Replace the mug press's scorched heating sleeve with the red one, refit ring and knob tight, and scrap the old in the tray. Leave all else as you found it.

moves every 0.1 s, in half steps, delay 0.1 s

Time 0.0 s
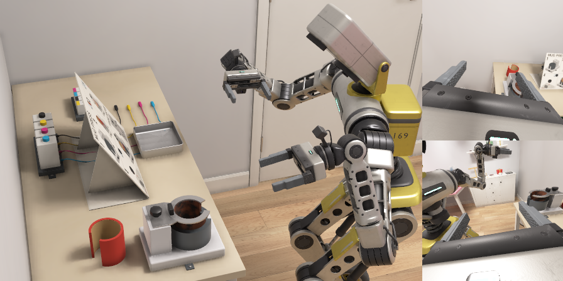C534 R536769703528513405405492471110e572809775 L537740566405521478481514597110e611794561

hold
B501500503
B504500512
B508500524
B512500536
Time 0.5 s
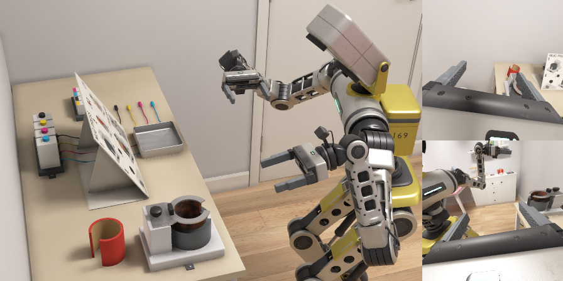C534 R535769701530513405405492469110e570809774 L538740564405521476478514597110e612794560

R499500497 L501500498 B515501547
B518501557
L502502496 B521501565
B523501571
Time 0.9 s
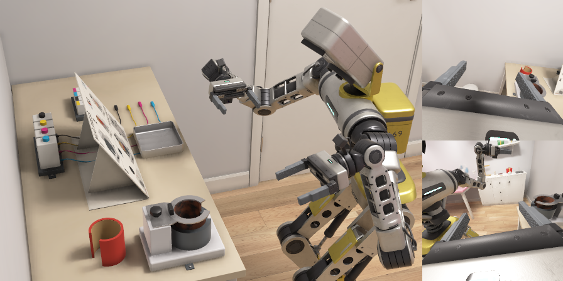C534 R527769686544513411411492455110e552809765 L550740551410521462464514592110e622794559

L500500500 B524502576
B525502579
B525502579
L500500500 B525502577
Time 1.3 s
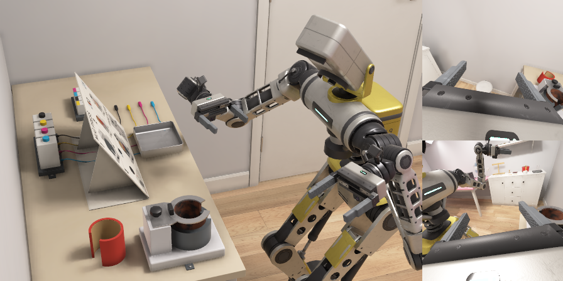C534 R518769661563513423424492436110e526809744 L572740536421521443444514582110e640795559

B524502574
B522501569
B520501562
B517501554
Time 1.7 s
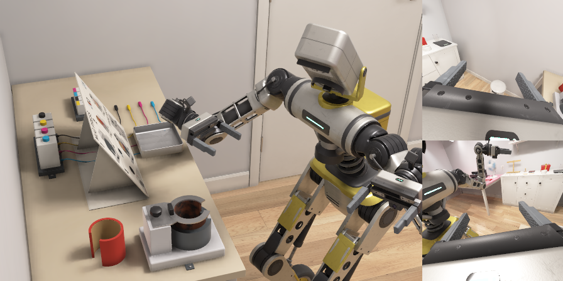C534 R516769637578513439439492421110e504809719 L595740526435521427428514568110e656795563

B514501544
L498500501 B510500532
B506500520
R499500503
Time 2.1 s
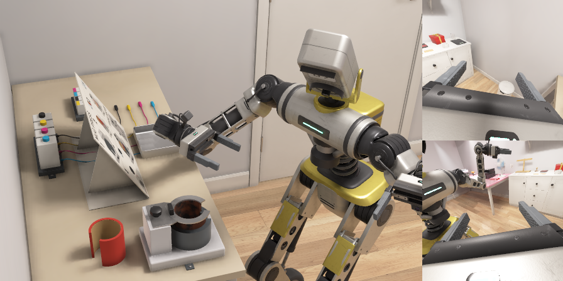C534 R517769623585513448449492414110e495809701 L608740522444521420421514559110e666794567

L499500498
hold
hold
L500500500
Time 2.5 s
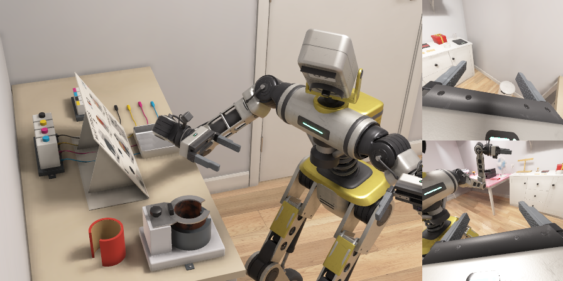C534 R517769623585513449449492414110e494809700 L609740522445521420420514559110e667794568

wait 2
E493499
E472497
E441495
E408492
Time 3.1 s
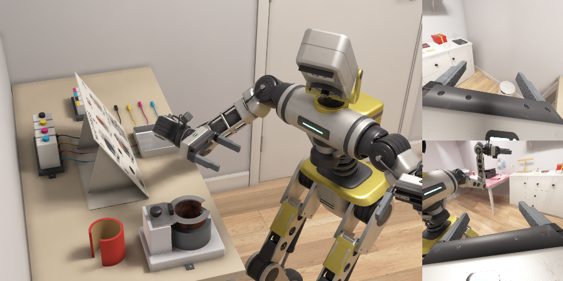C534 R517769622585513449449492414110e494809700 L609740522445521420420514559110e667794568

E379489
E360487
E352486
E356486
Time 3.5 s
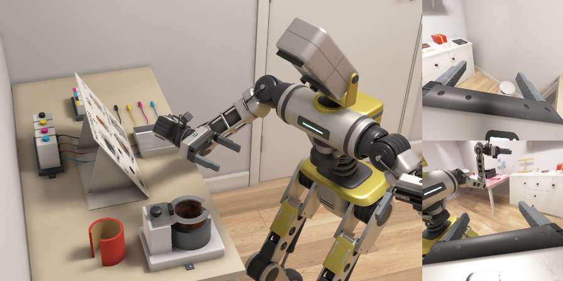C534 R517769622585513449449492414110e494809700 L609740522445521420420514559110e667794568

E372488
E400490
E435494
hold
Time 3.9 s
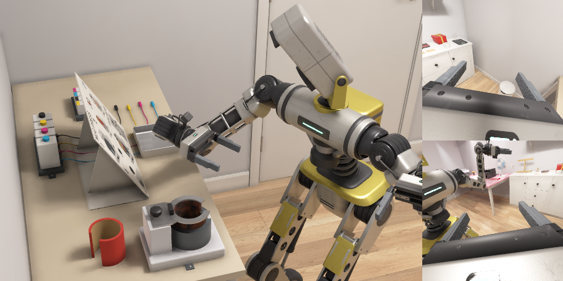C534 R517769622585513449449492414110e494809700 L609740522445521420420514559110e667794568

hold
hold
hold
hold
hold
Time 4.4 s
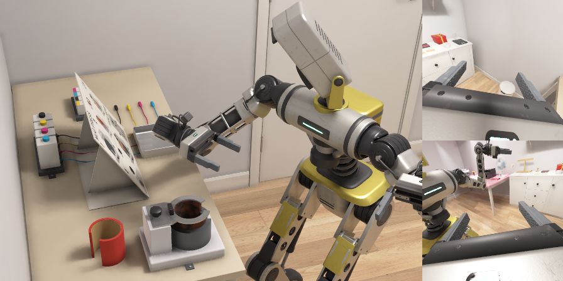C534 R517769622585513449449492414110e494809699 L609740522445521420420514559110e667794568

R492504494506504502460 L480510507504504498460
R484508489512510506460 L457520518506506494460
R473510483520516509460 L433532528510510490460
R467514481526518513467 L415540535514514488472
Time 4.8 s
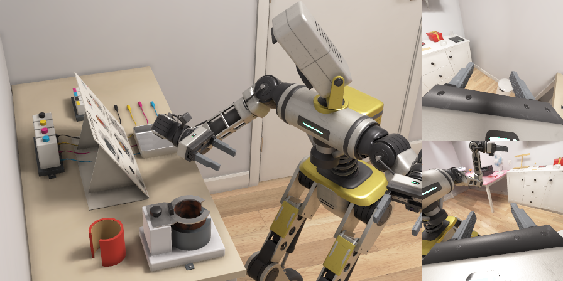C534 R514770621582518446446496416070e493808700 L603743524443525422422514561070e668793567

R463516479528520513500 L407542537516516485500
R461516477528520513500 L405542539514516486500
R463514479528520513500 L409542541514516486500
R463514481526520513500 L413542539514516488500
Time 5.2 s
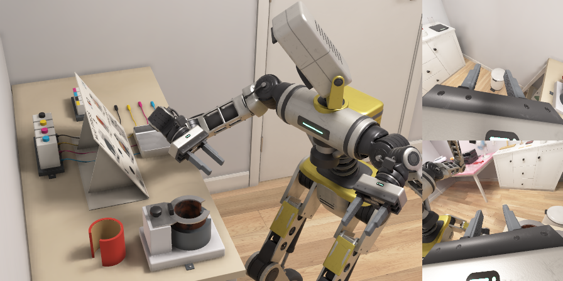C534 R507773616571537441434507425044e488800700 L583752532439539432431515571052e672779564

R465516481526520511500 L415540537514516488500e512326512
R465516481526520511500 L413540537516516487500e480318515
R463514481528520513500 L407542541516516485500e442334508
R461514481528520513500 L405542541516516485500
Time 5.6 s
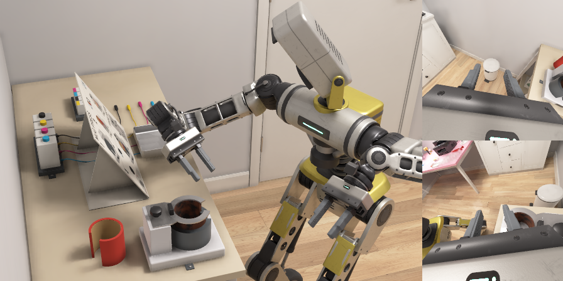C534 R499776612559555440423514438044e484793698 L565761540437552443440514579052e673744566

R461514481528520513500 L403544543516518487500
R461516481528520513500 L405544543516518487500
R461514481529522515500 L405542543516518485500
R463514483529522515500 L405542543516518485500e388468490
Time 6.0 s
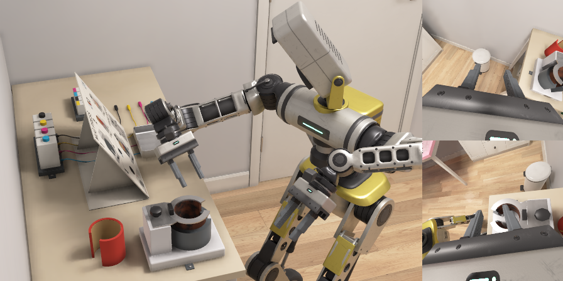C534 R491779608544572447413518453044e481785694 L545770549438565457451511587052e653720565

R461514483528520513500 L405542543516518487500e393502476
R461514483528520513500 L405542543516516487500e397530466
R463514483528520513500e497452470 L407540541516516487500e397540470
R463514483528520513500e499450470 L409540541514516488500e399536483
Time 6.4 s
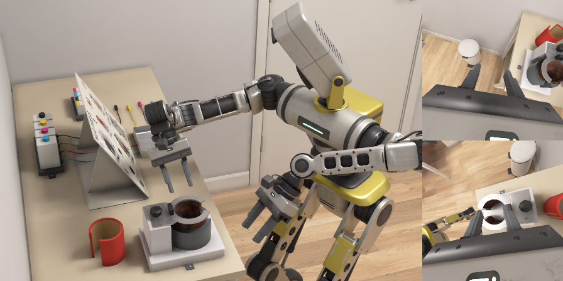C534 R483782605529586458406518471044e480777687 L526780557441576471462506592052e629718561

R461512485528520513500e503450466 L423532535512514490500e415546483
R463512485528520513500e507450462 L441524528510512494500e439570472
R463510485529522515500e511444462 L467512515506506498500e467564475
R463510485529522515500e515446457 L488504504502502500500e490532488
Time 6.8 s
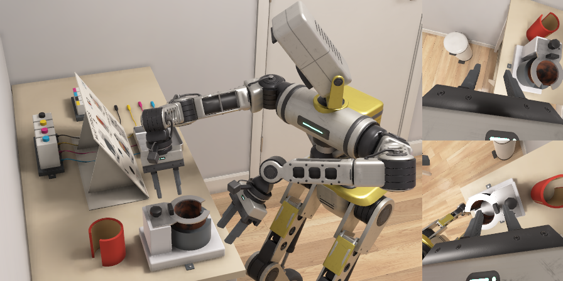C534 R475785601515595475401513489044e481766679 L511786564445582483471500596052e611729556

R462508487528520513500
R464508487528520513500
R470508489522516511500
R480506493516512509500
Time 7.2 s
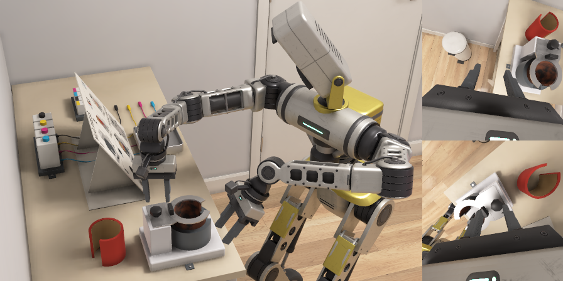C534 R467787598503600494400504506044e486756668 L510786564445582483471500596052e610733555

R488504496510506506500
R494502496
hold
hold
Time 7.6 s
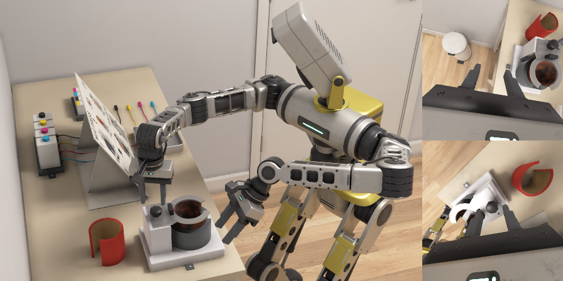C534 R464788598500600500400500510044e490753662 L510786564445582483471500596052e610733555

hold
R500500500500502500500
hold
hold
R502500500500534500500
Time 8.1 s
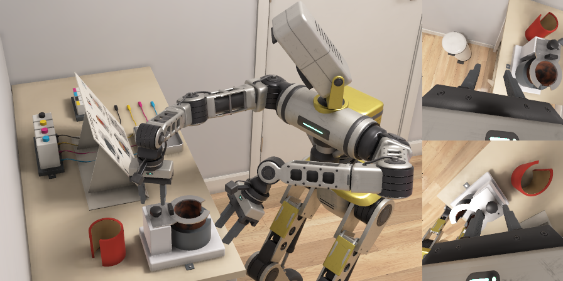C534 R464788598500600500401500511044e490753662 L510786564445582483471500596052e610733555

R502500500500572500500
R500500500500594500500
R498500500500602500500
R500500500500598500500
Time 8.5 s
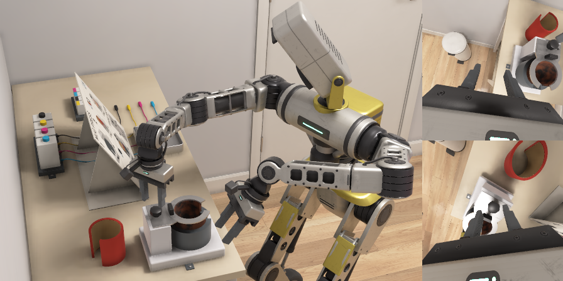C534 R464788597500600500419500559044e489754662 L510786564445582483471500596052e610733555

R500502500500586500500
R500506502500564500500
R502510504500542500500
R502512504500534500500
